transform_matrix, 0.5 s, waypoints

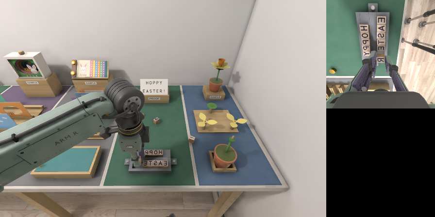R 496 129 66, 0 0 -100, -99 -13 0, 21. Base. Camera 240 11 513, 75 10 -66, 13 -99 0
matrix: 0.131 -0.991 0.000 0.496 -0.991 -0.131 -0.002 0.129 0.002 0.000 -1.000 0.066; gripper: 0.021
base: 0.000 0.000 0.000

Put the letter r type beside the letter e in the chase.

matrix: 0.131 -0.991 -0.001 0.495 -0.991 -0.131 -0.003 0.125 0.003 0.001 -1.000 0.042; gripper: 0.017
